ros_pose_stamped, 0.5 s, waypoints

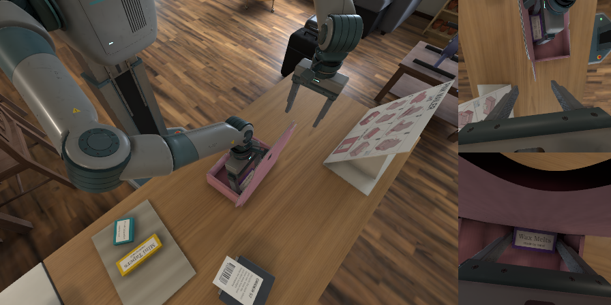R 657 -34 21, 26 0 -97, 0 -100 0, 118. L 699 170 233, 0 0 -100, -100 0 0, 87. Base. Camera 785 -344 740, -31 43 -85, 79 61 2
right_pose: {position: {x: 0.6571, y: -0.0340, z: 0.0211}, orientation: {x: -0.991, y: 0.001, z: -0.130, w: 0.002}}
right_gripper: {position: 0.1181}
left_pose: {position: {x: 0.6985, y: 0.1703, z: 0.2326}, orientation: {x: -0.707, y: 0.707, z: 0.000, w: 0.000}}
left_gripper: {position: 0.0874}
base: {forward: 0.0000, left: 0.0000, turn_left: 0.000}

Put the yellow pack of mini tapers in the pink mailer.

right_pose: {position: {x: 0.6574, y: -0.0336, z: 0.0575}, orientation: {x: -0.991, y: 0.000, z: -0.131, w: 0.002}}
left_pose: {position: {x: 0.6981, y: 0.1701, z: 0.2323}, orientation: {x: -0.707, y: 0.707, z: 0.000, w: 0.001}}
base: {forward: -0.0002, left: 0.0000, turn_left: 0.000}
